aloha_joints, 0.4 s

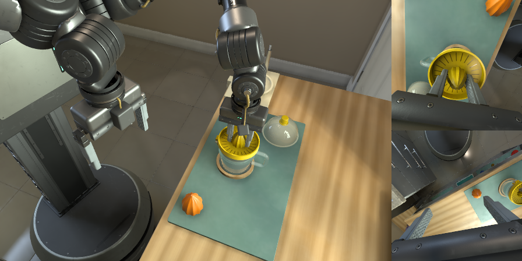R joints 150 -6 -133 99 -29 52 -159, 457 -5 306, 0 0 -100, 0 100 0, 110. L joints 115 31 -125 95 -67 20 -101, 559 283 121, 0 0 -100, -95 -30 0, 39. Torso joints 645. Base. Camera 803 -196 762, -42 51 -76, 77 63 0
[2.011, 0.535, -2.180, 1.663, -1.168, 0.343, -1.756, 0.35, 2.623, -0.110, -2.325, 1.734, -0.499, 0.903, -2.768, 1.00, 0.645, 0.000, 0.000, 0.000]

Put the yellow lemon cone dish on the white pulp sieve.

[2.010, 0.534, -2.180, 1.661, -1.167, 0.343, -1.757, 0.48, 2.622, -0.110, -2.325, 1.733, -0.499, 0.903, -2.769, 1.00, 0.645, 0.000, 0.000, 0.000]
